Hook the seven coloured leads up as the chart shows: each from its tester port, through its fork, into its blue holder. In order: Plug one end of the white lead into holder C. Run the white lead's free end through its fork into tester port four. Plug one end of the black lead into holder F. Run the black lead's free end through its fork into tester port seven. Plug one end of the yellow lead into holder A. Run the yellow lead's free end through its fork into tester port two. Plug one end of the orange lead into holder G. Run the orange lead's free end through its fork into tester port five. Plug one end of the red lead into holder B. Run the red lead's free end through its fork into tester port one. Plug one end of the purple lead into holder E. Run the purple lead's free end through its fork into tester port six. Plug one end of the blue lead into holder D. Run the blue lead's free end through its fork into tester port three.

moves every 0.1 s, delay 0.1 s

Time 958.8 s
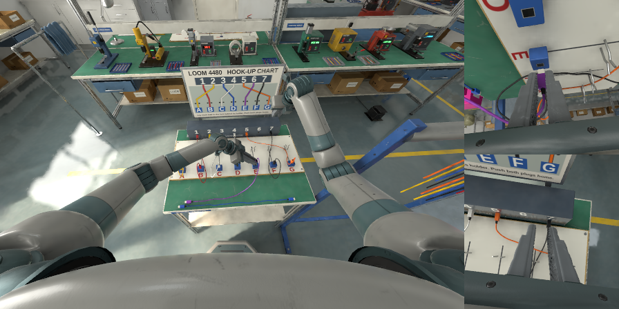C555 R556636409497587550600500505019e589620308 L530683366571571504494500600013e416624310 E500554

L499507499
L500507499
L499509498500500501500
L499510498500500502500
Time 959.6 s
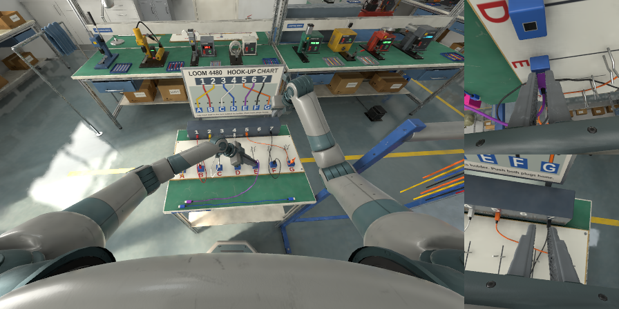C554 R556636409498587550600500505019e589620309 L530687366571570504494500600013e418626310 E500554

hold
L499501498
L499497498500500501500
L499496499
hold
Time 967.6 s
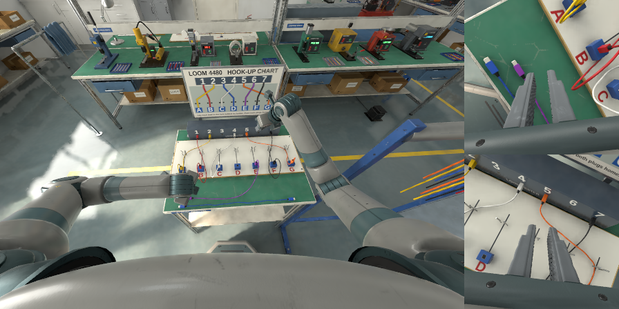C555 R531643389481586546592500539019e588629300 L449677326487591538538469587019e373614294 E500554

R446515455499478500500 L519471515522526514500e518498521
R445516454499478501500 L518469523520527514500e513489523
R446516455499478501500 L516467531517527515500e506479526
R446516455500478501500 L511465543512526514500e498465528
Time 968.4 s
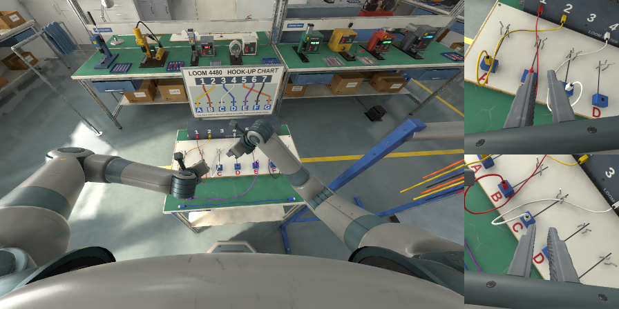C555 R491655357460587529558499582019e577638292 L458655353497571570589470534019e377595313 E500554

R447515455500478501500 L493474560491513509500e490446518
R447516455500479501500 L493474560490512508500e495449517
R448518455500479500500 L492475560490512508500e500451517
R449522457500479500500 L492475560490511508500
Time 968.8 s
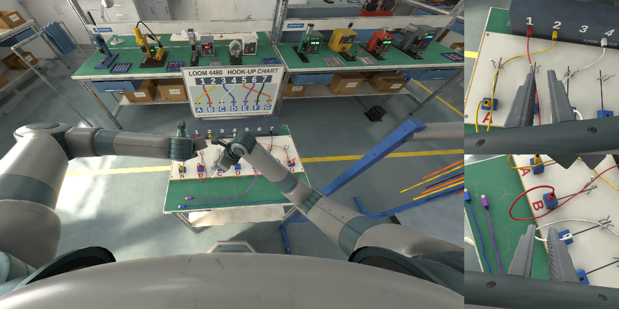C555 R472662342453587518535500594019e569641291 L455647374499578562596484522019e375577319 E500554

R452527459500480500500 L492475560490511509500
R455534461499481501500 L493475557491511508500
R459540464499483501500 L494477553492510508500
R464542468500485501500 L495481541494508506500e516478514
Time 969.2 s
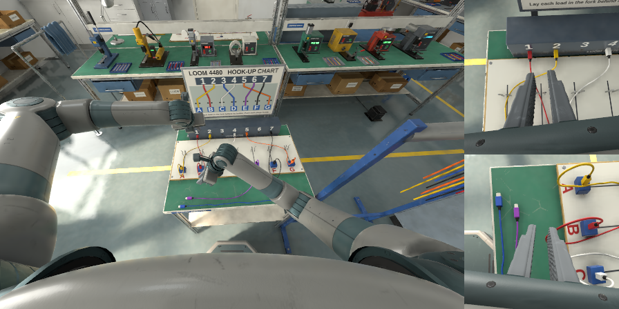C555 R456673329451587506512500599019e560643289 L453639395498585553599496511019e379565324 E500554

R468540471500487501500 L497486530495506505500e515483512
R476533478500489500500 L499491516
R483524484500492500500
R491513491
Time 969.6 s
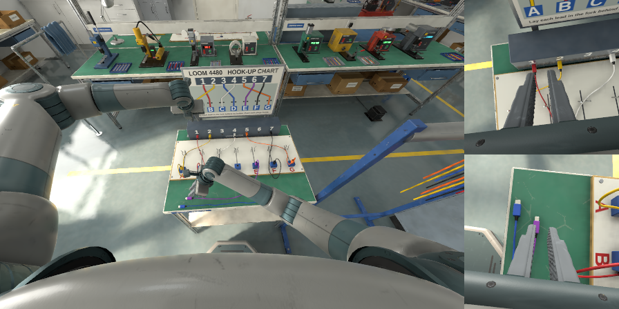C555 R446685321450587499498500600019e554644286 L452636403497587549600500506019e382560327 E500554

hold
L501499499
hold
R501499499
hold
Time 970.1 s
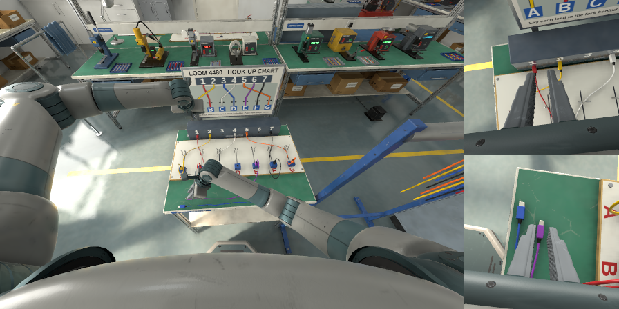C555 R445687320450587498497500600019e554644286 L452636403497587550600500506019e382560327 E500554

hold
hold
R502499499
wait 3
R500506499501499500500
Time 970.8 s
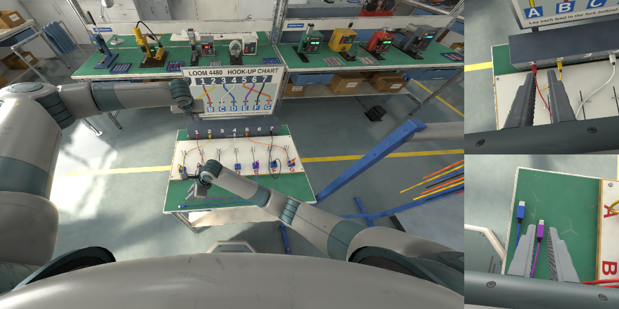C555 R445687320450587498497500600019e554644286 L452636403497587550600500506019e382560327 E500554

R499513498501498500500
R498518498
R497519499500499501500
R498517499
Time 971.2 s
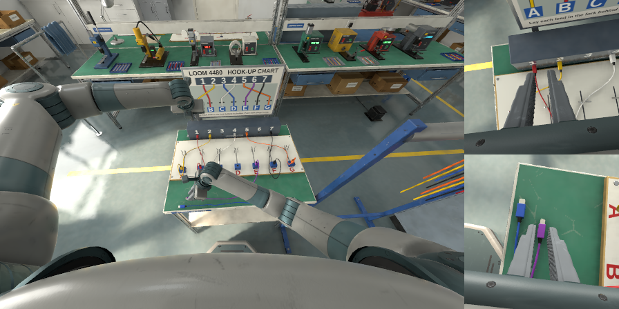C555 R444693320450587498495500600019e554645285 L452636403497587550600500506019e382560327 E500554

R498514499
R499509499
hold
hold
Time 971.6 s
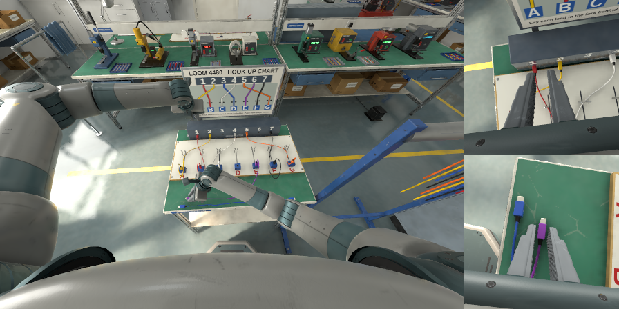C555 R443696320450586498495500600019e553645284 L452636403497587550600500506019e382560327 E500554

hold
hold
R501499499500500500481
hold
hold
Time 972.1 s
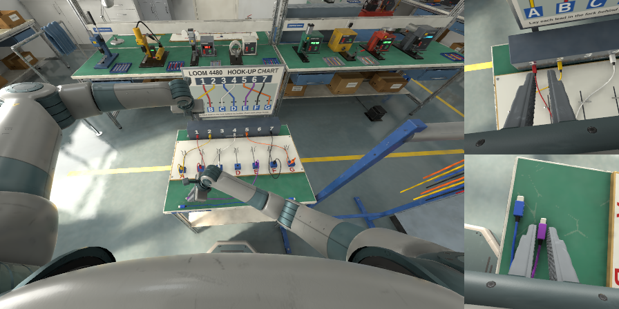C555 R443697320450586498495500600011e553645284 L452636403497587550600500506019e382560327 E500554

R501499499
R501493499
R501482499
R508469500500504500500
R520459501500510500500
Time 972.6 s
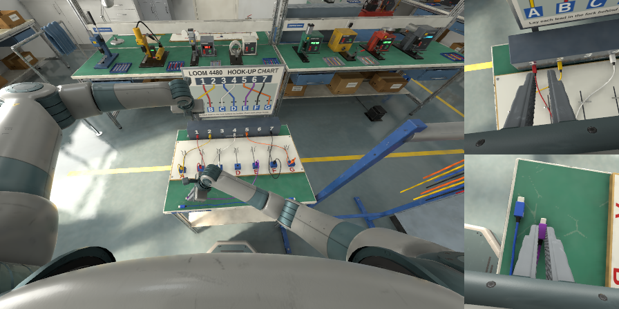C555 R444693320450586498495500600010e554645284 L452636403497587550600500506019e382560327 E500554

R534454501500517500500
R546452502500523500500e528508483
R554453503500527500500
R559456506500530500500
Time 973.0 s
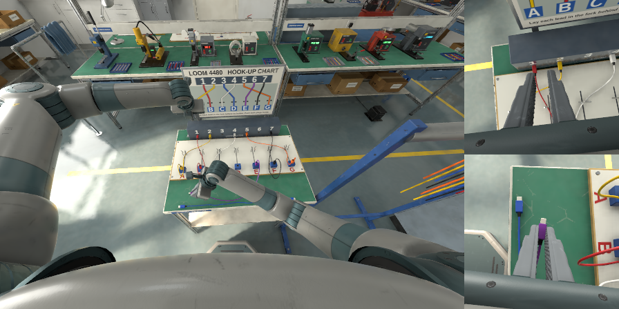C555 R455678321450586508516500599010e563647279 L452636403497587550600500506019e382560327 E500554

R562461510500532499500
R564466516500534499500
R567473522500535499500
R569481527500536500500
